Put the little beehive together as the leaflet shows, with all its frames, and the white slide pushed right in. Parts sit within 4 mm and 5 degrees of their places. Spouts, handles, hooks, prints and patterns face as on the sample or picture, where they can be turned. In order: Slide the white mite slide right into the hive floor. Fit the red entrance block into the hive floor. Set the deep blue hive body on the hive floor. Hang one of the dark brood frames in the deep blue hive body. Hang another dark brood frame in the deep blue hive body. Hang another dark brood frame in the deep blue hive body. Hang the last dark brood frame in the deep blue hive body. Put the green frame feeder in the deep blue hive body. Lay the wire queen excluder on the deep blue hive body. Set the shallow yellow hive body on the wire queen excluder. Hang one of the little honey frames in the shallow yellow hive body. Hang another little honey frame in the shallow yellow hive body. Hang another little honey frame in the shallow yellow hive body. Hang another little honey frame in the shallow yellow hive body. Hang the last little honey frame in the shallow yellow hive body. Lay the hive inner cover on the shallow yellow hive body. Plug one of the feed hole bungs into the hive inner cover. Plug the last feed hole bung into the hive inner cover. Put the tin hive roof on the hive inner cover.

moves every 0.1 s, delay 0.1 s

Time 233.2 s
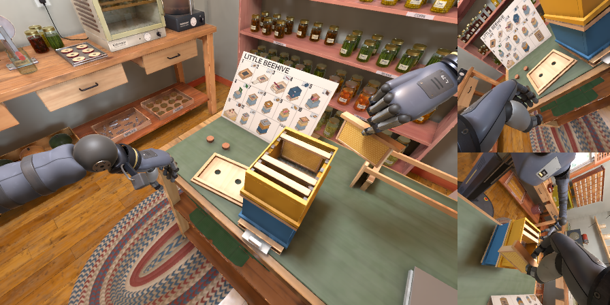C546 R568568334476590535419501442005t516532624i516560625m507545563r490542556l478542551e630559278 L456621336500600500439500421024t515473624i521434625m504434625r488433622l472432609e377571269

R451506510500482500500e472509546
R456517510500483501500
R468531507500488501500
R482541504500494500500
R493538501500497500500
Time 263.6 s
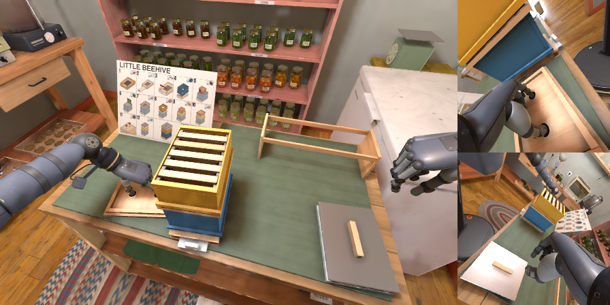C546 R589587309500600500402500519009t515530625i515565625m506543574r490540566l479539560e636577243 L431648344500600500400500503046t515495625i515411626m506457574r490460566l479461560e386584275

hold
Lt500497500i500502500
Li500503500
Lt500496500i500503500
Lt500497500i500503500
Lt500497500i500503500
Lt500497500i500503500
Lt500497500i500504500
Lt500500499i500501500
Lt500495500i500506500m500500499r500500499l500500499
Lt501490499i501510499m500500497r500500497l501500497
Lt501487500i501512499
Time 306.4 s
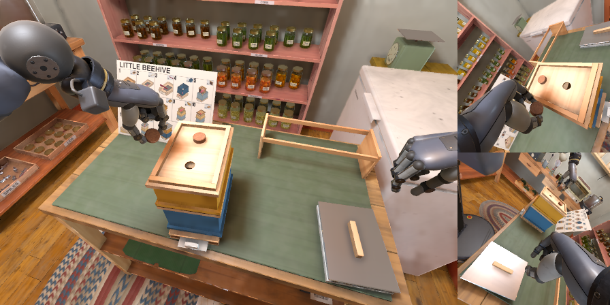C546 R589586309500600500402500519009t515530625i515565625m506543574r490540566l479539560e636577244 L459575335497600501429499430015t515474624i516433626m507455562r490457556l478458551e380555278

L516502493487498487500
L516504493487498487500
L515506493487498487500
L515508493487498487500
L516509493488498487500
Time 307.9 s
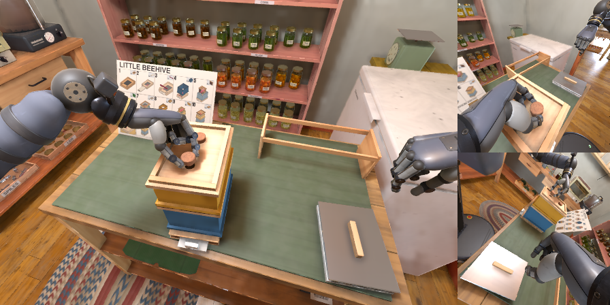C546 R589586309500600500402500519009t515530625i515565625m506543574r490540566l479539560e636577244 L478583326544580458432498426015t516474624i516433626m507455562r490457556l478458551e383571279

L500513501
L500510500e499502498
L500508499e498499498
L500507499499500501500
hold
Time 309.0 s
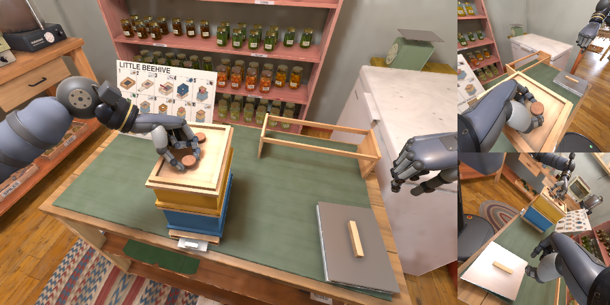C546 R589587309500600500402500519009t515530625i515565625m506543574r490540566l479539560e636577243 L478586326544579458433498426018t517476624i517432625m507455562r490457556l478458551e383572278

hold
Lt500501500
L500499500
L500497500502500503500
L501494500505500505500t499500500i499499500m500501505r500501502l500501501
L502491499506500506500m500501506r500502506l500502505
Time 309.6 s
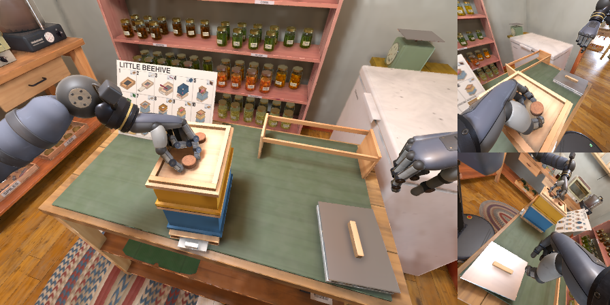C546 R589586309500600500402500519009t515530625i515565625m506543574r490540566l479539560e636577243 L478585326542582460433498426020t517478624i516430626m507455563r490457556l478458551e383570279

L501490498507500507500i499499500m500500506r500502504l500501504
L501490499507500508500t499500500i499499500m499500506r500503504l501501506
L502491500507500507500m499501505r500502504
L505495503507500507500m500500502l501501504
L507498506507501507500m500500502l500500502
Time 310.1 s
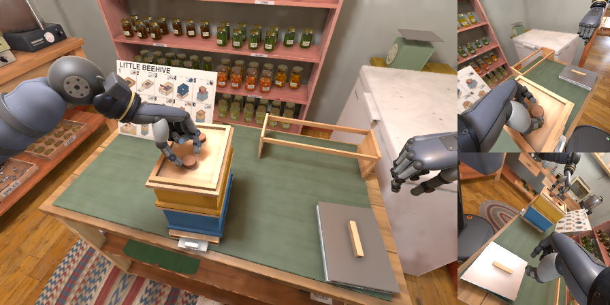C546 R589587309500600500402500519009t515530625i515565625m506543574r490540566l479539560e636577244 L478581326530591471433498426021t515478624i515428626m506457572r490461563l479461558e385564282

L508500507506501508500m500500502r500500502
L508500507506500508500r500499501
L508500506506500506500r500499501
L506501504505500505500r500499501
L503507502503500503500
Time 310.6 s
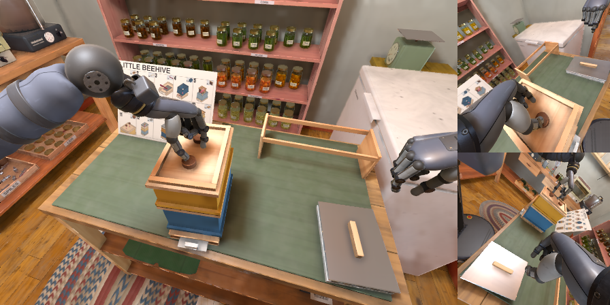C546 R589587309500600500402500519009t515530625i515565625m506543574r490540566l479539560e636577243 L482581330517597481433498426021t515478624i515428626m506457574r490460565l479461559e390560288

L500512501
L499515500
L500517499
L500521500
L501525500t498500501
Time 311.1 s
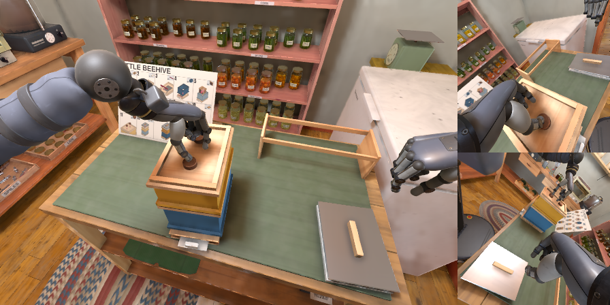C546 R589587309500600500402500519009t515530625i515565625m506543574r490540566l479539560e636577244 L482583332516597484433498426020t517478624i515428626m506457574r490460566l479461559e390561288

L501526500t497501501
L501524500t497501502
L501512501
L501500501t497502502
L500498501t497502502
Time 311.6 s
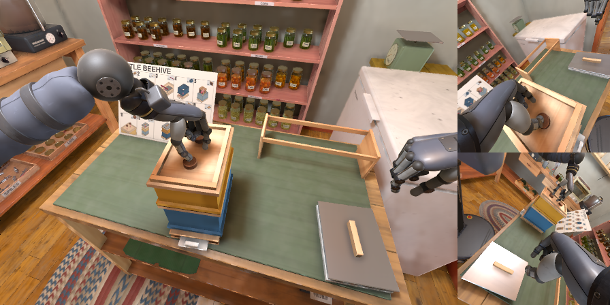C546 R589587309500600500402500519009t515530625i515565625m506543574r490540566l479539560e636577244 L482583331514597482433496426020t516477624i515428626m506457574r490460566l479461559e391560289

hold
L499499498t499500500
hold
Lt500500499
Lt501500499
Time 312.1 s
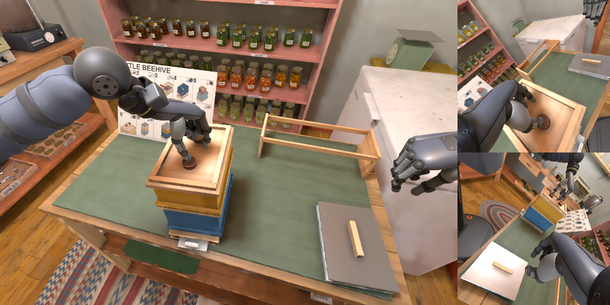C546 R589586309500600500402500519009t515530625i515565625m506543574r490540566l479539560e636577244 L483582331515597483433498426021t514479625i515428626m506457574r490460566l479461559e390561288

L500500501
L500500500
hold
hold
hold
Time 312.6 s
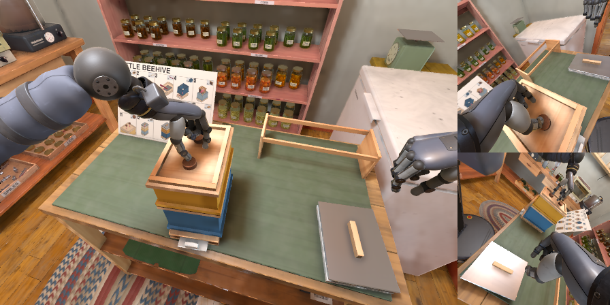C546 R589586309500600500402500519009t515530625i515565625m506543574r490540566l479539560e636577244 L483582331516597483433498426021t515479624i515428626m506457574r490460566l479461559e390561288

Re499504502
Re496511505 Le498497500
Re494516509
Re493518510
Re492519511
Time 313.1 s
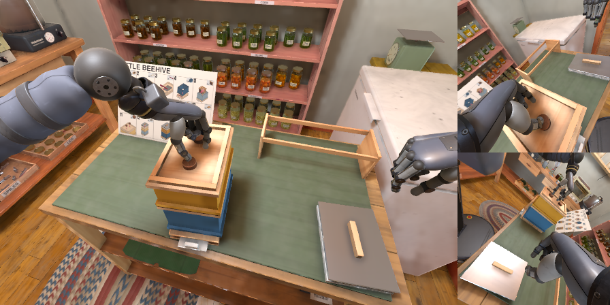C546 R589586309500600500402500519009t515530625i515565625m506543574r490540566l479539560e634583247 L483583331516597483433498426021t515479624i515428626m506457574r490460566l479461559e390560288

Re491519513
Re490520514
Re491515511
hold
hold
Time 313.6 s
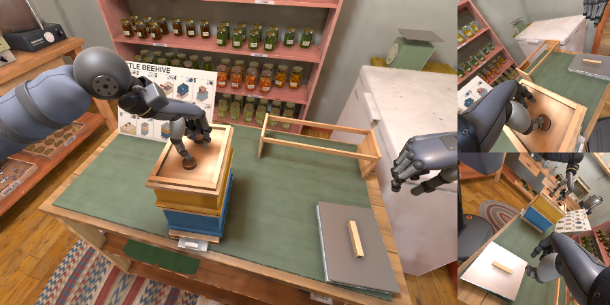C546 R589587309500600500402500519009t515530625i515565625m506543574r490540566l479539560e629591252 L483583331516597483433498426021t515479624i515428626m506457574r490460566l479461559e390560288

hold
L500500500
hold
R499506500t500496500i500503500e501501495 L497497500
R499517499e501502486 L492490500501500500500
R498530497e501502476 L482486500502499501500
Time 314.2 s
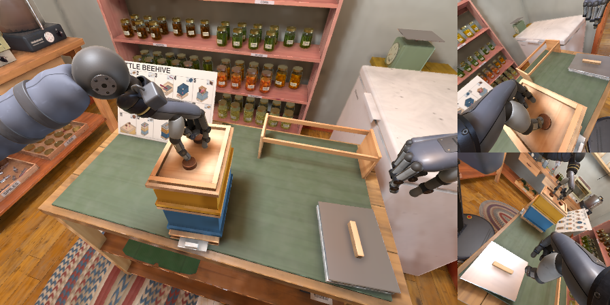C546 R589590309500600500402500519013t515527625i515567625m506544574r490540566l479539560e630591249 L481581331516597483433498426021t515479624i515428626m506457574r490460566l479461559e389559287

R497542497500499500500e501502469 L467488500503499503500
R497550496e496509471 L457491500503498504500
R496552496e489518476 L453491501504498504500
R496552497501499500500e486520480 L452491501504498504500
R497551498 L453491502504498504500
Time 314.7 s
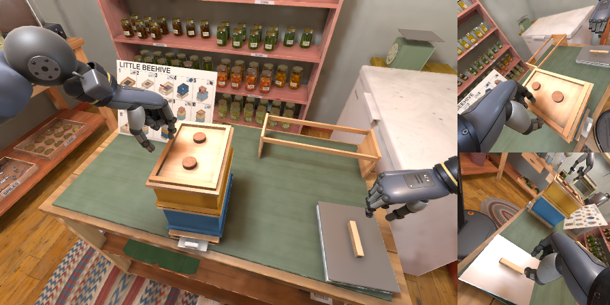C546 R587614307500600499402500518015t515526625i515567625m506544574r490540566l479539560e628595238 L461575331510599490435499424021t515479624i515428626m506457574r490460566l479461559e380557278

R498546497 L453491501503499504500
R498535497500499500500 L453491501503499504500
R498522498 L453491501504498504500
R499510500 L454491501504498504500
R500502500 L459492501503499503500
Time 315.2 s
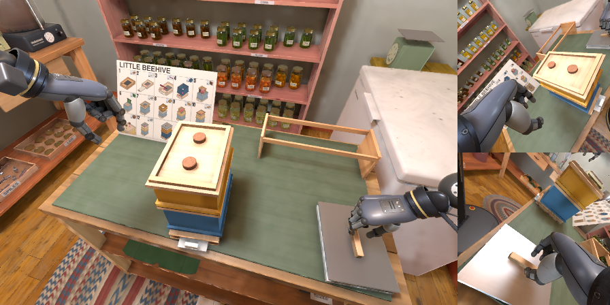C546 R586633306500600500401500516015t515526625i515567625m506544574r490540566l479539560e622602231 L433570332503600498438500422021t515479624i515428626m506457574r490460566l479461559e369555260

L469494501502499503500
L481497501501499502500
hold
L499500500
hold
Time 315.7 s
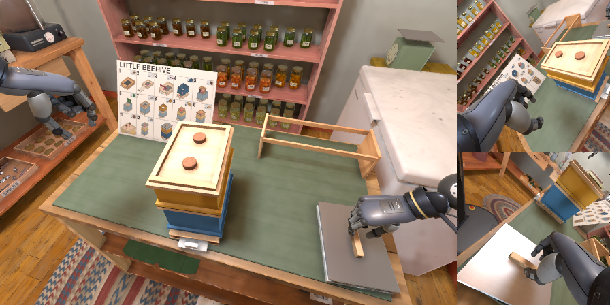C546 R586633306500600500401500516015t515526625i515567625m506544574r490540566l479539560e622602231 L423568332500600500439500421021t515479624i515428626m506457574r490460566l479461559e368554255

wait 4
L500499499
hold
hold
hold
R500507500
R500514500
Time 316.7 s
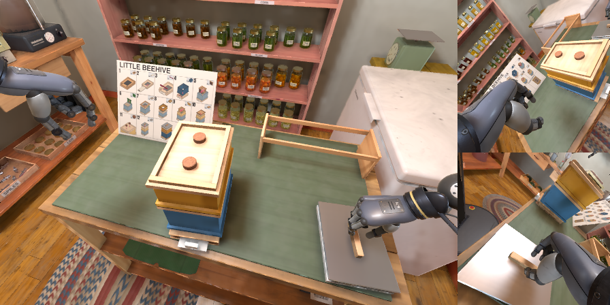C546 R586633306500600500401500516015t515526625i515567625m506544574r490540566l479539560e622603230 L423568332500600500439500421021t515479624i515428626m506457574r490460566l479461559e368554255

R500516500
R500514501
R500509500
hold
hold
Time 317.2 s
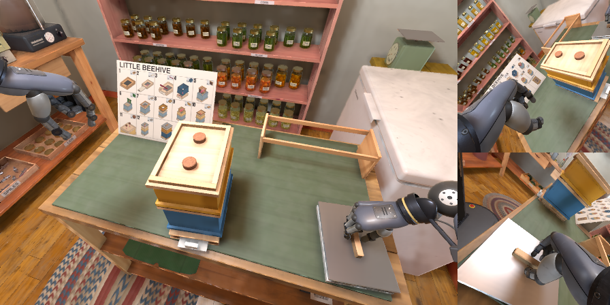C546 R586640306500600500401500516015t515526625i515567625m506544574r490540566l479539560e621604229 L423568332500600500439500421021t515479624i515428626m506457574r490460566l479461559e367554255

hold
R500501500t500507500i500495500
R500502500
Rt499507500i500495500
R499498501t500506500i501494500
R497487501t500506500i501494500
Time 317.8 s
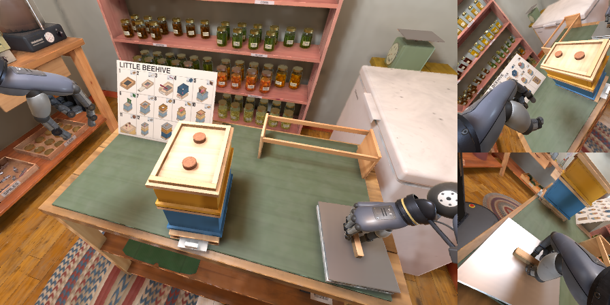C546 R586641306500600500401500516006t515532625i515563626m506543574r490540566l479539560e620604229 L423568332500600500439500421021t515479624i515428626m506457574r490460566l479461559e367554255

R492475502t500501499i500496500
R481465505t501508497i501493497r500500499l500500499
R472460508500500499500t501511497i501491497m500500498r500500497l500501498
R467459509t500510497i501492497m500500497l501500497
R466459510t499500501i499501502m500500501r500500501l501500501
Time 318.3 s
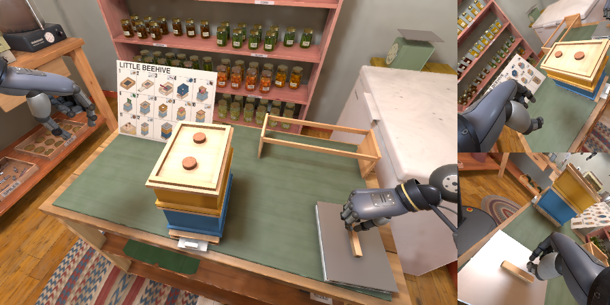C546 R577624309501600500401501516000t516541623i517553624m506544573r490540564l478539558e625600240 L423568332500600500439500421021t515479624i515428626m506457574r490460566l479461559e368554255

R465459512501500500500t500500502i500500502
R466460513t500501501i500498501l500500502
R468464513t500501499
R470469515t501509497i502489497m500500499r500500499l500500499e503473542
R471471517t501515494i503483493m500500497r500500497l500500497
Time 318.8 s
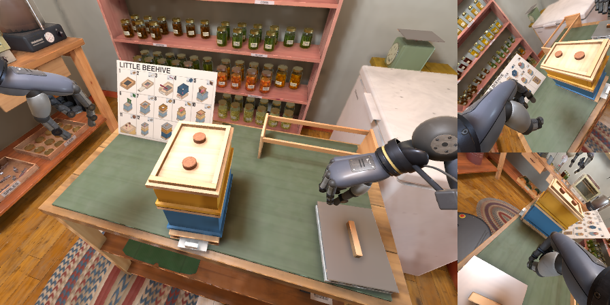C546 R558603315502600501401502516000t515541624i516553626m506543574r490540566l479539559e629586264 L423568332500600500439500421021t515479624i515428626m506457574r490460566l479461559e368554255

R470471519i502485494l501500497
R467471521t500504499i498498499m500500497r500500497l501501497
R464469522501499500500t500503500i497501500m500500497r500500497
R462467520t501506499i501496499m500500497r500501498l500501499
R459467514
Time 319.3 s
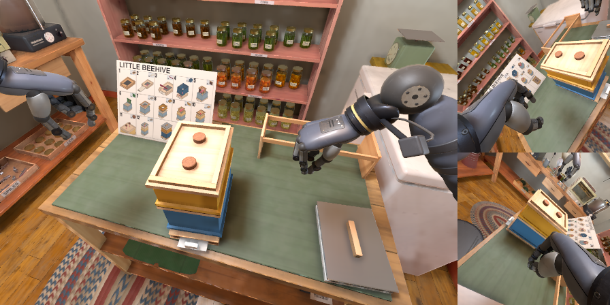C546 R540586326502600501401502515000t514541625i517553626m506544569r490540561l479540555e613585292 L423568332500600500439500421021t515479624i515428626m506457574r490460566l479461559e367554255

R458467509500500499500t501505498i501494498
R457467504t501504498i501495498e465475539
R455469501501500500500m500500501e468471533
R453473500 Le499497499
R451479502501500500500m500501500
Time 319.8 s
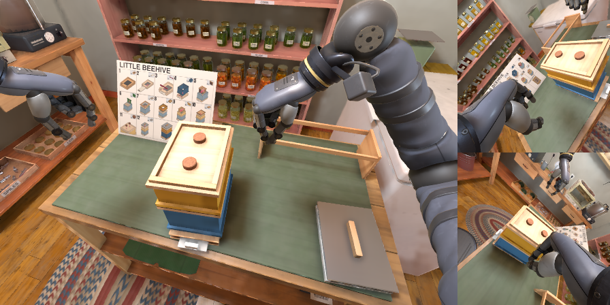C546 R519571329504600501401504515000t514542624i517552626m506544568r490541561l479540555e597575310 L423568332500600500439500421021t515479624i515428626m506457574r490460566l479461559e368554255

R449489505m500500499 L500500500
R448498508
R449506511501500500500
R453511512
R464511510
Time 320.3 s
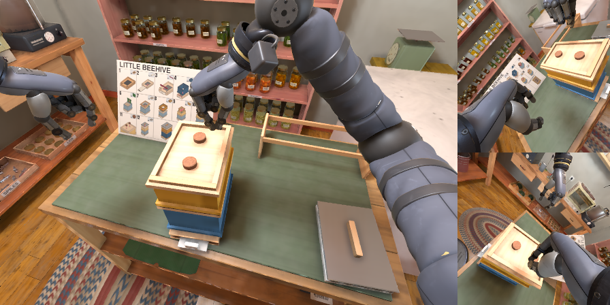C546 R489566333505600502401505515000t514542624i517553626m506544568r490541561l479540555e569567321 L423568332500600500439500421021t515479624i515428626m506457574r490460566l479461559e367553255

R476509507t501504499i501496499
R489505504
hold
hold
Rt500503498
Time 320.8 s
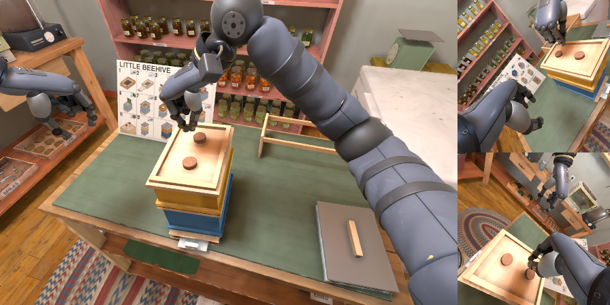C546 R479570335505600503401504515000t514542624i518553626m506544568r490541561l479540555e564567322 L423568332500600500439500421021t515479624i515428626m506457574r490460566l479461559e367553255

hold
R501500500
R510503501t501500500i501499500m500500501
R522507503t501491501i500508501m500500503r500500502l500500502
R536512506t501484501i499516501m500500506r500499505l500500503
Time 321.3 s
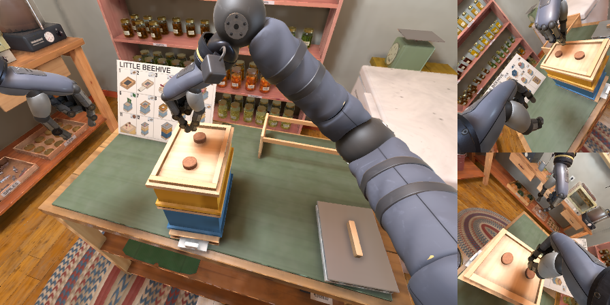C546 R481570336505600503401504515000t514541623i518553626m506544568r490541561l479540555e566568322 L423568332500600500439500421021t515479624i515428626m506457574r490460566l479461559e368553255

R546515507t500484500i497516499
R551517505t500490500l500500502
R552518503499500501500t500496500i498504499
R552518500i499501500l500499501
R552518497t500501500
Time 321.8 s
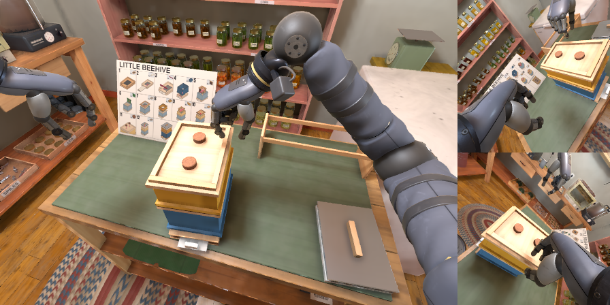C546 R505578339503600503401503515017t515524624i516569626m506544574r490540566l479540559e587576314 L423568332500600500439500421021t515479624i515428626m506457574r490460566l479461559e367553254

R551519493499500500500
R550519488
R548519482
R546519477
R543518472499500501500
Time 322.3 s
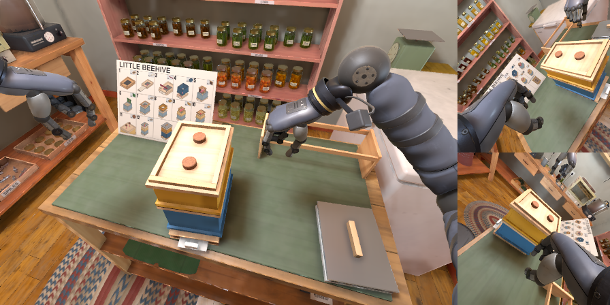C546 R535590332503600502401502515016t515525624i515569626m506544574r490540566l479539559e616582290 L423568332500600500439500421021t515479624i515428626m506457574r490460566l479461559e367553254

R541518468499501501500
R537519470
R532520474
R530521478499500500500
R527523482499499500500e518413459
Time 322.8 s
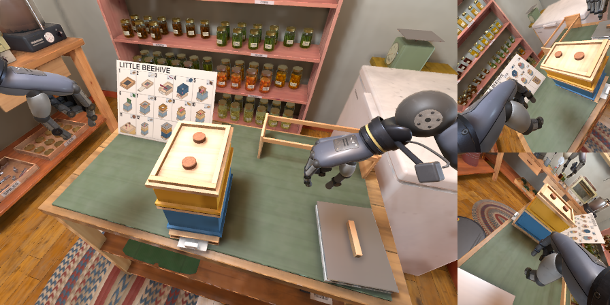C546 R556600317501600501401501516016t515525624i515569626m506544574r490540566l479539559e637562260 L423568332500600500439500421021t515479624i515428626m506457574r490460566l479461559e367553255

R526525486e504414475
R529528489500501500500e497442482
R532534490500501501500e497471486
R535539490
R536542490
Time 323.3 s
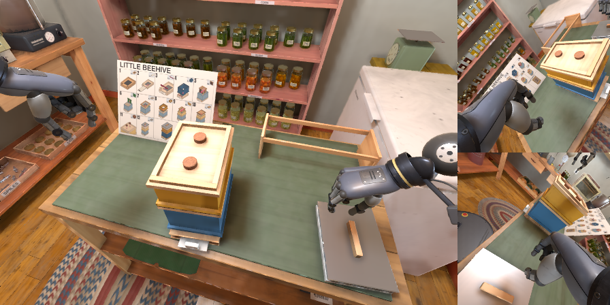C546 R572617310500600500401500516016t515525624i515569626m506544574r490540566l479539559e637535250 L423568332500600500439500421021t515479624i515428626m506457574r490460566l479461559e368553255

R532539490500500500500
R524529492
R515519495
R507509498
hold
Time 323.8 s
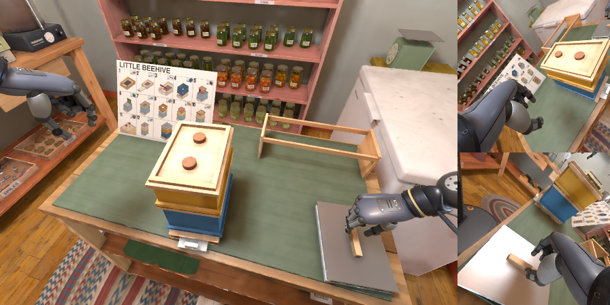C546 R585633306500600501401500516016t515525624i515569626m506544574r490540566l479539559e638537249 L423568332500600500439500421021t515479624i515428626m506457574r490460566l479461559e367553255

hold
R499507500499500500500
R500514500
R500516500
R500514501
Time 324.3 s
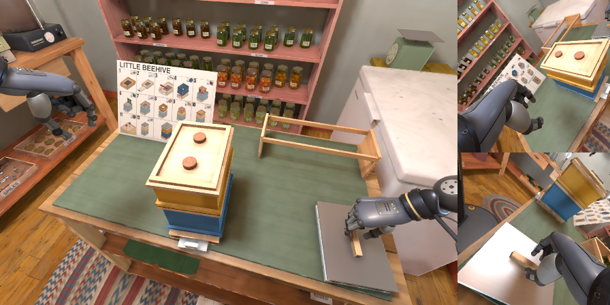C546 R586637306500600500401500516016t515525624i515569626m506544574r490540566l479539559e638541251 L423568332500600500439500421021t515479624i515428626m506457574r490460566l479461559e367553255

R500508500
hold
hold
hold
R500501500t500503500i500495500
